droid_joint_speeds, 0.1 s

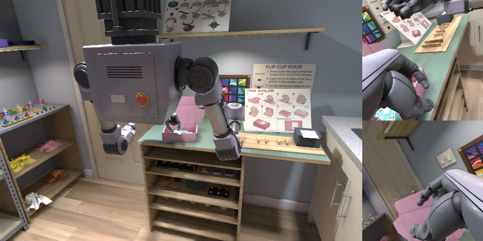R joints 11 15 86 -79 58 162, 521 -119 1068, -1 97 -26, 93 10 35, 20, tips 15 22 124, 23 70 126, 5 44 74, -11 40 66, -27 38 59. L joints 4 -4 106 -140 86 141, 420 16 939, -9 -30 -95, -66 73 -17, 9, tips 15 -30 124, 22 -63 125, 5 -44 74, -11 -41 66, -27 -37 59. Torso joints 741. Base. Camera -714 -369 1448, 89 27 -36, 28 -96 -4

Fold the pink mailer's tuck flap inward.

[-0.06, -0.01, 0.05, 0.00, -0.01, 0.01, 0.79, 0.000, 0.000, 0.000, 0.000, 0.000, 0.000, 0.000, 0.000, 0.000, 0.000, 0.000, 0.000, 0.000, 0.000, 0.000, -0.06, 0.02, 0.05, 0.01, 0.01, 0.01, 0.91, 0.000, 0.000, 0.000, 0.000, 0.000, 0.000, 0.000, 0.000, 0.000, 0.000, 0.000, 0.000, 0.000, 0.000, 0.000, 0.000, 0.176, -0.090, 0.27]
